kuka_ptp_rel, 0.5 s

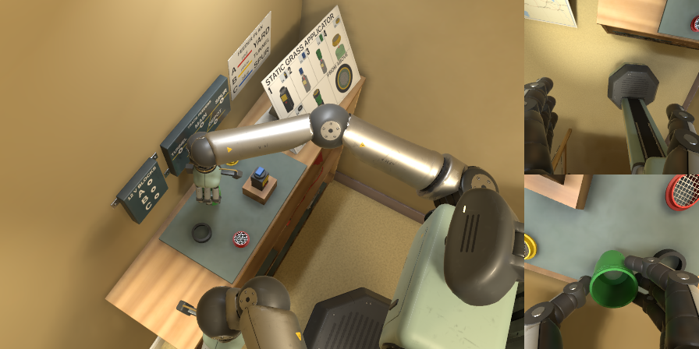R joints 110 -1 -133 50 -67 42 31, 686 -96 112, 0 -1 -100, -36 93 -1, 46, tips 0 -30 145, 23 23 146, 0 33 147, -23 26 146. L joints -13 142 43 118 -77 52 -119, 409 263 345, 0 0 -100, 0 -100 0, 126, tips 0 76 145, 23 -74 147, 0 -74 147, -23 -74 147. Torso joints 672. Base. Camera 300 349 1234, 21 -43 -88, -90 -44 0

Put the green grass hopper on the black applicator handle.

R: PTP_REL {A1 10.63, A2 8.15, A3 -0.80, A4 13.31, A5 -0.52, A6 1.67, A7 -41.80}
R: GRIP(30.9)
L: PTP_REL {A1 0.01, A2 -0.01, A3 -0.06, A4 -0.06, A5 -0.03, A6 0.00, A7 -0.10}
